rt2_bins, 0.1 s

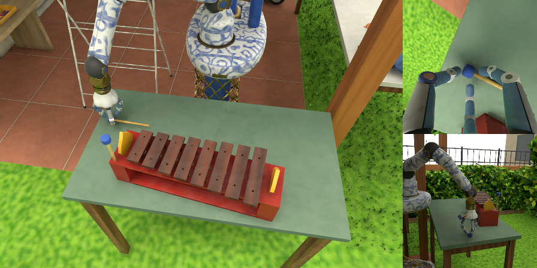R 426 -374 38, 0 -6 -100, 0 100 -6, 38, tips 0 -27 146, 24 14 146, -23 14 146. Base. Camera 1114 102 901, -60 -9 -79, -16 99 0

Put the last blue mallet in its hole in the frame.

0 128 128 124 128 128 128 197 128 128 128 128 128 128 128 128 128 128 128 128
